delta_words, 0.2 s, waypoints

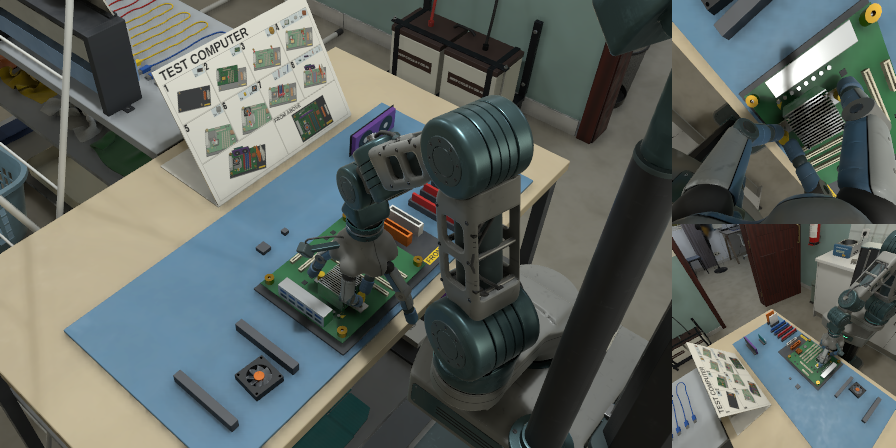R 51 992 797, 0 100 0, 52 0 86, 8, tips 0 -13 157, 97 0 156, 0 13 156, -97 0 156. Base. Camera 1070, 0 72 70, 100 -1 0

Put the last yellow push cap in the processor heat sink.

R down 5 near 1 tipaway 1 close 8t500513493i500500500m500479487 B500500500
